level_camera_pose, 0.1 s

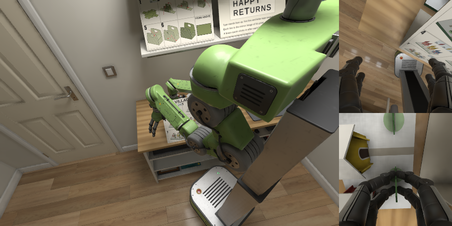R -41 879 855, 1 100 0, 23 0 -97, 0, tips 19 -5 146, 18 7 146, -18 8 146, -18 -5 146. L -114 714 566, 0 100 0, 80 0 60, 126, tips 18 74 147, 18 -74 147, -18 -74 147, -18 74 147. Base. Camera 932, -7 73 68, 100 10 0
R490720464501600500523500403000t500500500i500500500m500500500r500500500 L471678392500600500580500560126t500500500i500500500m500500500r500500500 B500500500

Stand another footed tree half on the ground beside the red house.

R490721464500600499523499403000t500512494i500480489m500482491r500518490 L472678392
